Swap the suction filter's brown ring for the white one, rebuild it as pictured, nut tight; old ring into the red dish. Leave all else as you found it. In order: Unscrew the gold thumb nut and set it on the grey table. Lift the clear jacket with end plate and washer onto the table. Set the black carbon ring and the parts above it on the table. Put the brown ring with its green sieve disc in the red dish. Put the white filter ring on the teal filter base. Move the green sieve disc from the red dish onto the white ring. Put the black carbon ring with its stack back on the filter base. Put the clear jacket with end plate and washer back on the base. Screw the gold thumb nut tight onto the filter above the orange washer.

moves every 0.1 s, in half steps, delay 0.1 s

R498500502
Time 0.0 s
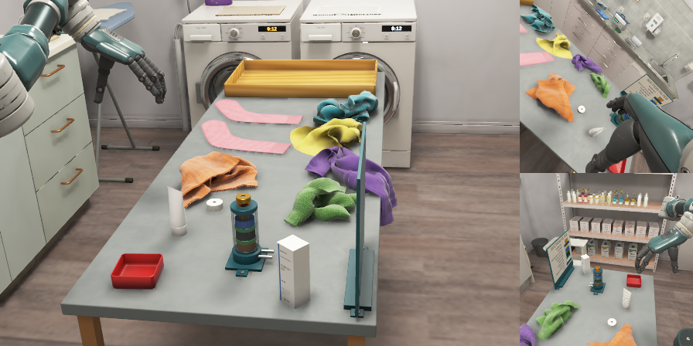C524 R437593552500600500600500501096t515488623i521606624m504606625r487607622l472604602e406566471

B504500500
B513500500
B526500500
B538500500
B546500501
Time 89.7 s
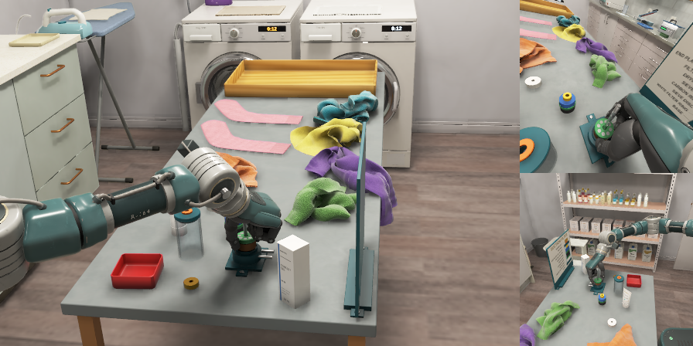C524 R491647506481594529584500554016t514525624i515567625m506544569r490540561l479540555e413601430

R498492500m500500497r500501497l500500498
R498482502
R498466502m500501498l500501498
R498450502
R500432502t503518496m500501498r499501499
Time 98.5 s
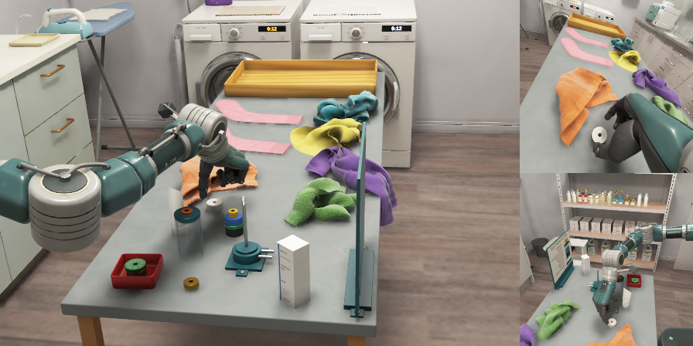C524 R473646559473594521561500579029t515516625i515577625m506544574r490540566l479539560e430604457

hold
hold
hold
R498512504
R500526504e500508506
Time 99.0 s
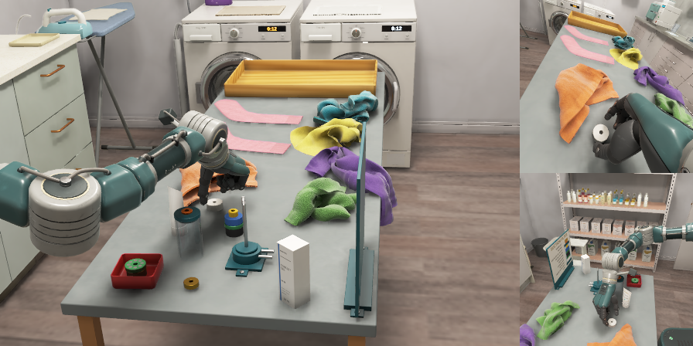C524 R473649558473594521561500579029t515516625i515577625m506544574r490540566l479539560e430605457

R500528504
R500518502
hold
R498502502
hold
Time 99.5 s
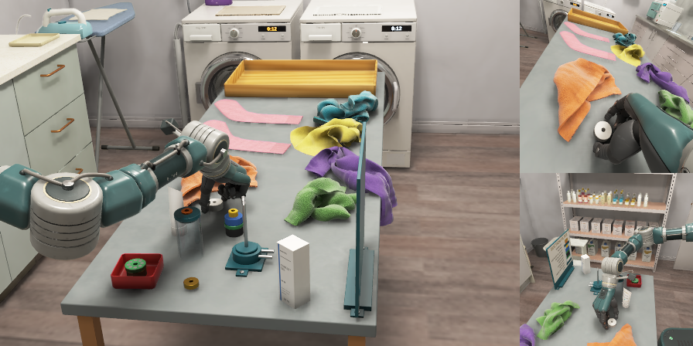C524 R473654559473594521561500579029t515516625i515577625m506544574r490540566l479539560e430607458

hold
Rt500506500i500494500
Rt500512500i500489500
Rt500512500i500488500
Rt500502500i500498500
Rt501506498i501493498m500500499r500500499l500500499
Rt501512496i502487496m500500497r500500497l500500497
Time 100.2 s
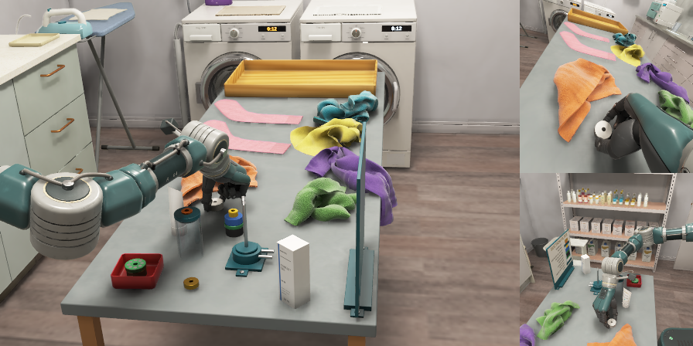C524 R473653559473594521561500579017t515525625i515569626m506543574r490540566l479539560e430607458

Rt501517495i502484495l501500497
Rm500500497r500500497
Rt502517496i502484496m500500497r500500497l501501498
Rm500500497l501500498
Rm500500497r500500497l500500498
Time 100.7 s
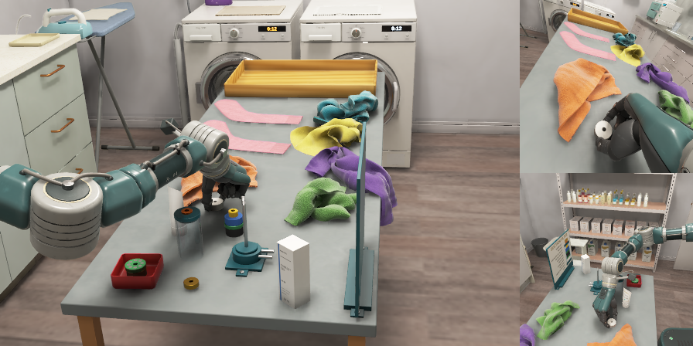C524 R473654559473594521561500579015t515526624i515567625m506544570r490540562l479540556e430607458

hold
Rt502516496m500500497r500501497l500500498
R498492502
R498480502m500500497l500501498
R498458502
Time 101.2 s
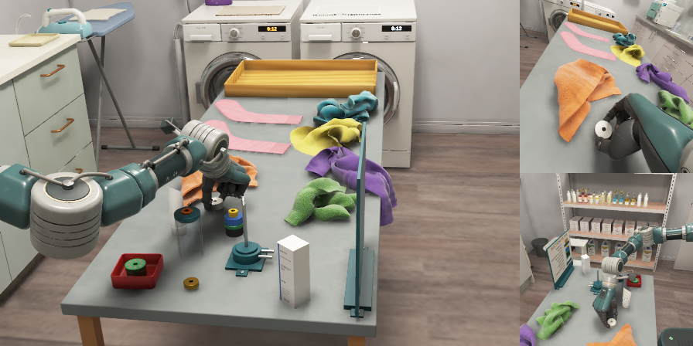C524 R473653559473594521561500579014t515526624i515568625m507544565r490541558l479540553e430607458

R498436502m500501498r499501499
R498414502
R498398502m500501499r500501499l500501499e510448498
R500394498e510442498
R502398492
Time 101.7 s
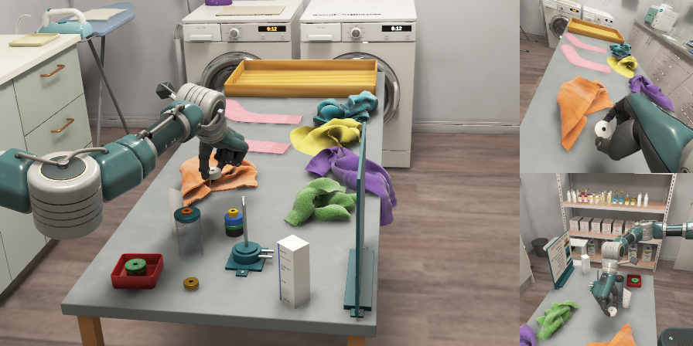C524 R473633559473594521561500579015t515526624i515568625m507545563r490542556l478541551e431598457

R507420474500502500500r499501499
R515446450500506500500
R524470425500510500500
R533486407500514500500
R535498399500518500500e468496439
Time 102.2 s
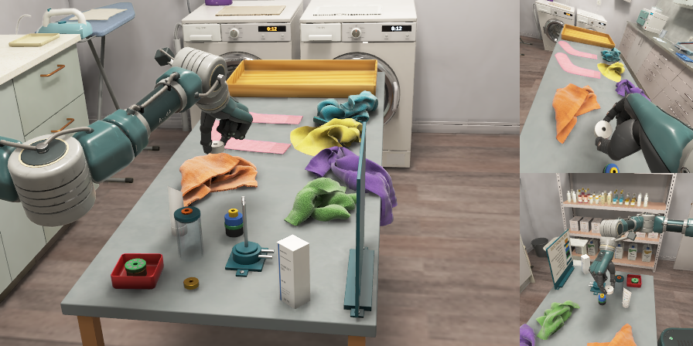C524 R478617547474594522565500576015t515526624i515568625m507545563r489543556l478542551e430590451

R535502395500522500500
R535498395500522500500
R535498395500522500500
R535500399498520500500
R533500403498518500500
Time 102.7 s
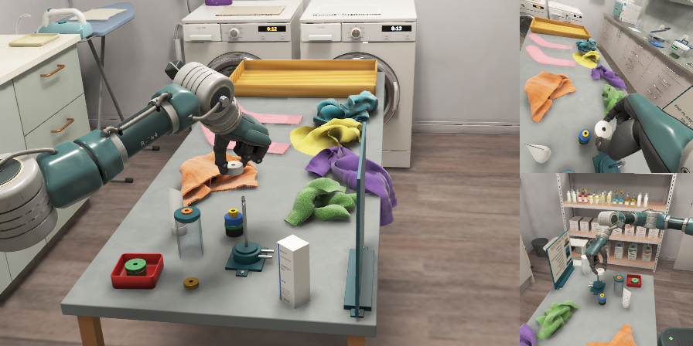C524 R488618519479594527578500562015t515526624i515568625m507545563r489543556l478542551e421590436

R528500415500514500500
R522502433500512500500e483496479
R515506454
R507508476
R502508492
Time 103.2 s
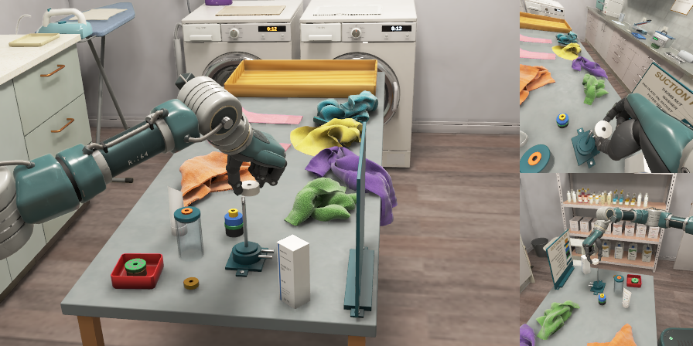C524 R494618501482594529584500554015t515526624i515568625m507545563r489543556l478542551e415590430

hold
R498500502
hold
hold
R494500508
R490502516
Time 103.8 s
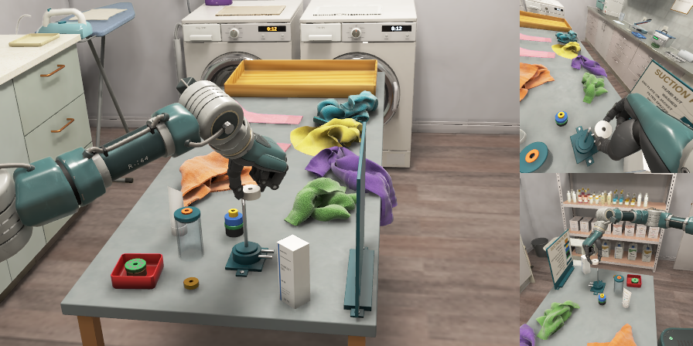C524 R494619501482594529584500554015t515526624i515568625m507545563r489543556l478542551e415590429

R483504524
R481506527
R485508524
R490512514
R494510508
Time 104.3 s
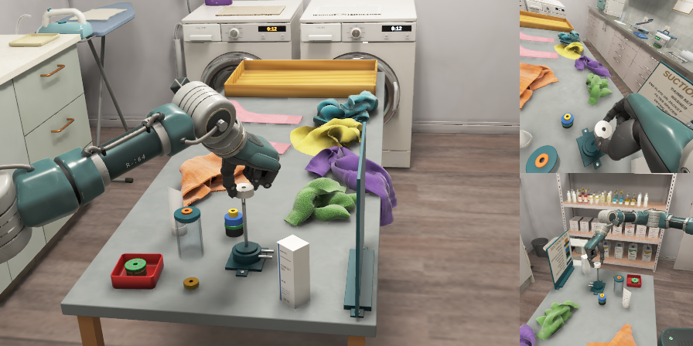C524 R491621505482594529584500554015t515526624i515568625m507545563r489543556l478542551e415591429

R498506502
R500502502
hold
hold
hold
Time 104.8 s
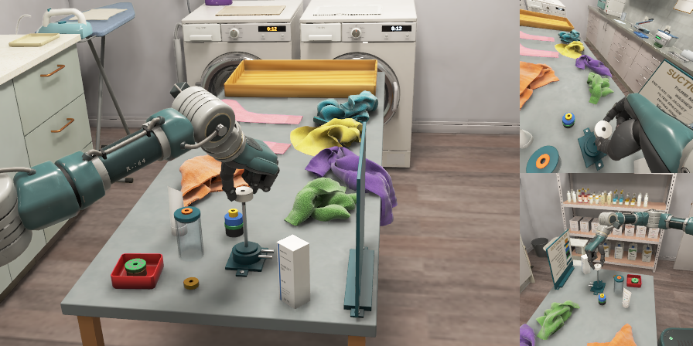C524 R491623506482594529584500554015t515526624i515568625m507545563r489543556l478542551e415592429

R498508502
R498518502
R496530502
R498540500
R498552500
R498562502
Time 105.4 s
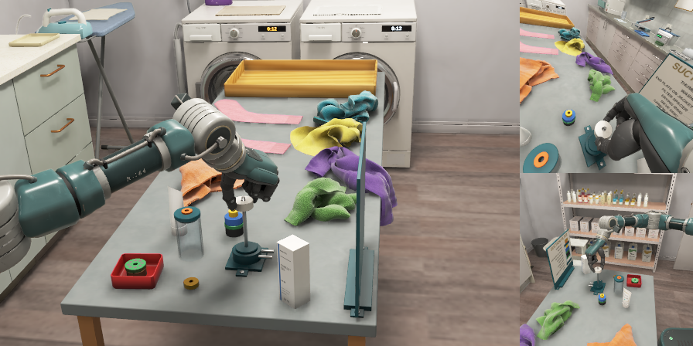C524 R491628506481594529584500554015t515526624i515568625m507545563r489543556l478542551e414594429

R498562502e494522500
R498556502e498516502
R498546502
R498534502
R498522502
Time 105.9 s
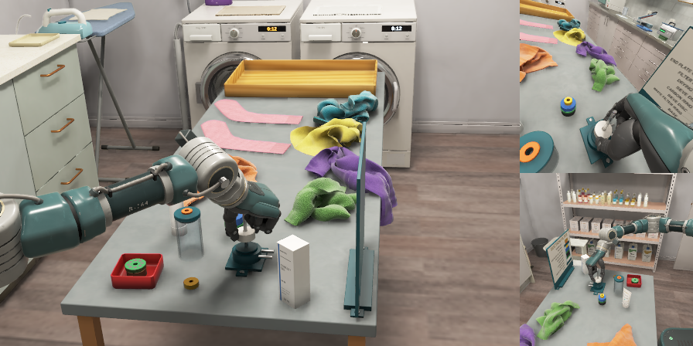C524 R491643506481594529584500554015t515526624i515568625m507545563r489543556l478542551e413600429

R498512502
R498506502
hold
hold
Rt501512497i501487496
R498498502t500504499i500496499
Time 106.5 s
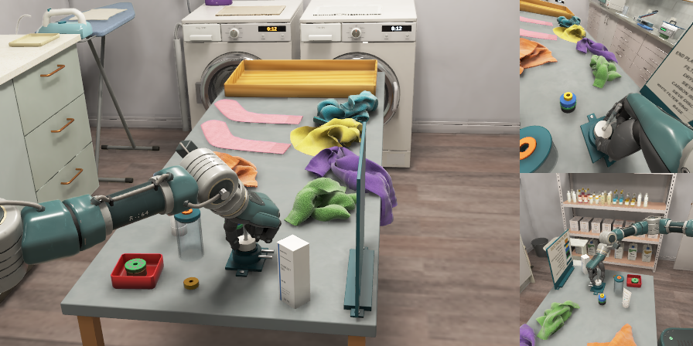C524 R491647506482594529584500554015t515526624i515568625m507545563r489543556l478542551e413601430

R498496500t500499500i500501500
Rt500499500i501501500
R498494502t500499500i500502500
Rt500498500i500502500
Rt500495500i500504500m500499502r500499501l500499501
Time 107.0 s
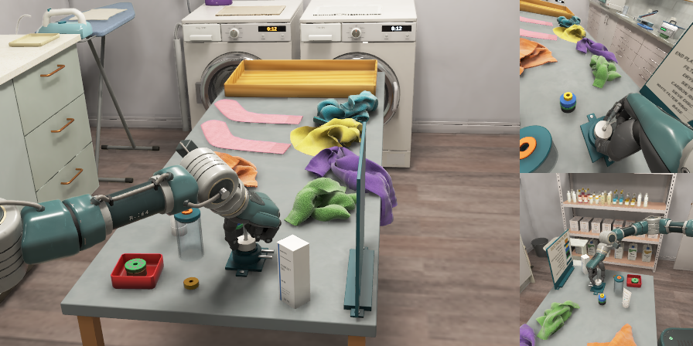C524 R491646506481594529584500554018t515524624i515570625m507545563r489543556l478542551e413601429

Rm500499506r501497503l500500503
Rm500498507r500498506l500499504
Rm500499507r500499504l501497504
R498496502t500497500i500502500m500500505r500500503l501498504
R498484502i500503500m500501504r500501504l501499504
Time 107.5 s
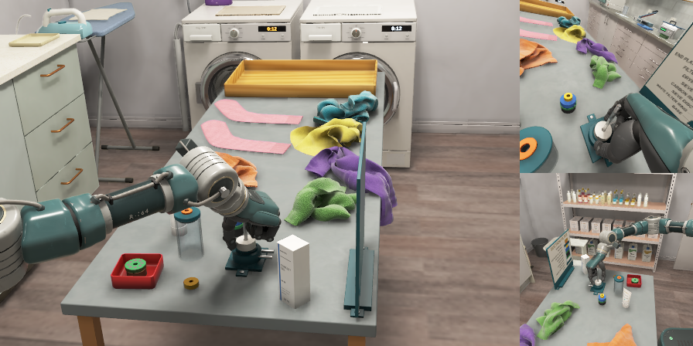C524 R491646506482594529584500554024t515520624i515574625m507543570r490540561l478540555e413601429

R500468502
R500442502r500500502
R498420502r500500502
R498404502
R496404500r500500501
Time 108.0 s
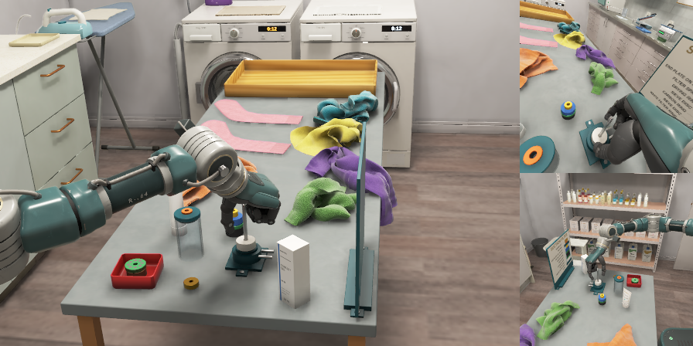C524 R491635506482594529584500554028t515517624i515577625m507544574r490540565l479539559e413597429

R488420500e502464496
R474446497
R450476493500498500500
R426498488500494500500
R404514481500492500500
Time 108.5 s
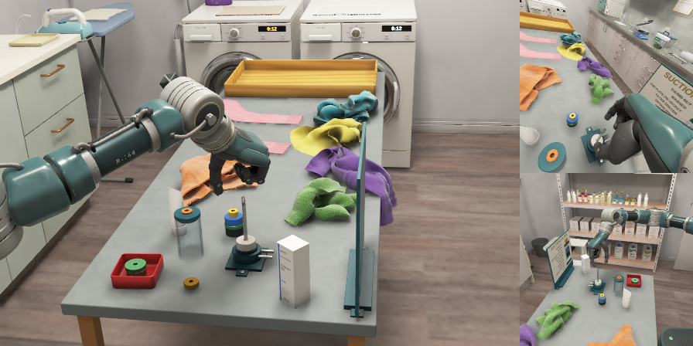C524 R486619505482594529584500555028t515517624i515577625m507544574r490540566l479539559e412590426

R393516479500492500500
R385518479500490502500e421498448
R387518481500490502500e415492450
R394526483500490500500
R406536483500492500500
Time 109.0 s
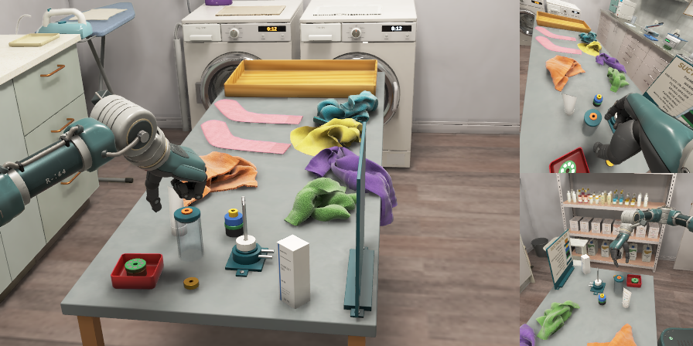C524 R459623499480594527580500561028t515517624i515577625m507544574r490540566l479539559e393590413

R432556488500494502500
R460572493
R482576499
R494564500
R498544502
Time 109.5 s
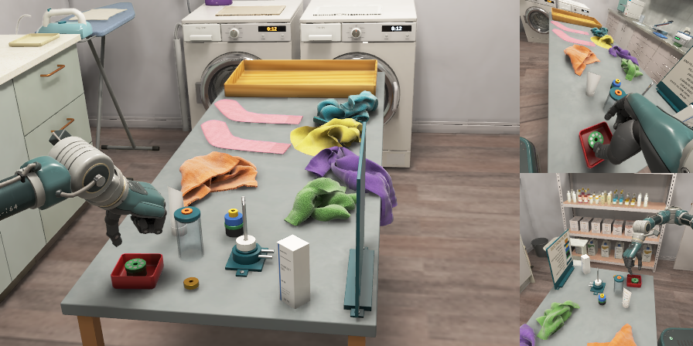C524 R444638496478594527577500564028t515517624i515577625m507544574r490540566l479539559e380592408

R498524502
R498510502
hold
hold
hold
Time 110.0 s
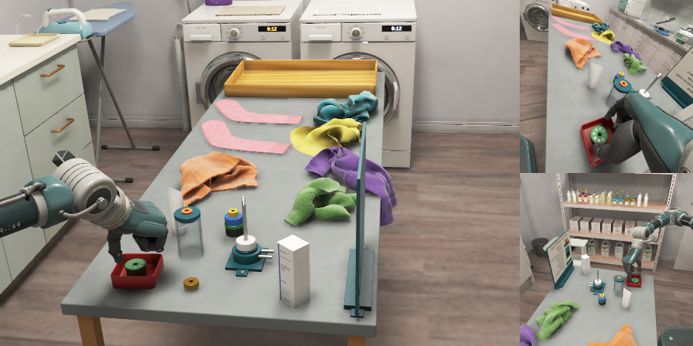C524 R444644496478594527577500564028t515517624i515577625m507544574r490540566l479539559e380594408

R498508502
R498518502
R496526504
R496526504
R496520502
R498510502
